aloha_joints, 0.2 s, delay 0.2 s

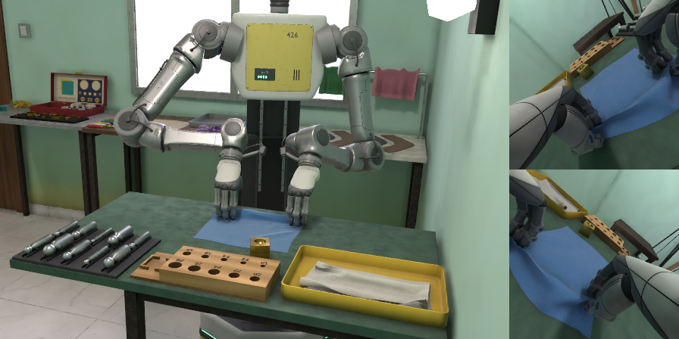R joints 26 41 -73 124 -2 -91 92, 477 -144 798, 2 -1 -100, 98 -18 2, 12, tips 16 36 134, 25 64 136, 6 64 136, -11 65 131. L joints 11 13 -46 113 -4 -79 35, 513 36 796, 2 -1 -100, -95 31 -2, 17, tips 16 -32 134, 25 -66 135, 7 -65 135, -11 -63 132. Torso joints 769. Base. Camera 1780 -116 1303, -96 3 -28, 2 100 2
[0.197, 0.227, -0.798, 1.973, -0.070, -1.372, 0.606, 0.17, 0.016, -0.032, 0.134, 0.025, -0.066, 0.135, 0.007, -0.065, 0.135, -0.011, -0.063, 0.132, 0.459, 0.722, -1.273, 2.169, -0.040, -1.587, 1.613, 0.11, 0.016, 0.036, 0.134, 0.025, 0.064, 0.136, 0.006, 0.064, 0.136, -0.011, 0.065, 0.131, 0.769, 0.000, 0.000, 0.000]

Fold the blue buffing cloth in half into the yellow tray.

[0.197, 0.227, -0.798, 1.973, -0.070, -1.372, 0.607, 0.06, 0.017, -0.037, 0.134, 0.025, -0.060, 0.135, 0.007, -0.057, 0.135, -0.011, -0.054, 0.132, 0.460, 0.724, -1.271, 2.167, -0.037, -1.584, 1.611, 0.00, 0.018, 0.043, 0.134, 0.025, 0.055, 0.136, 0.006, 0.055, 0.136, -0.011, 0.057, 0.131, 0.769, 0.000, 0.000, 0.000]
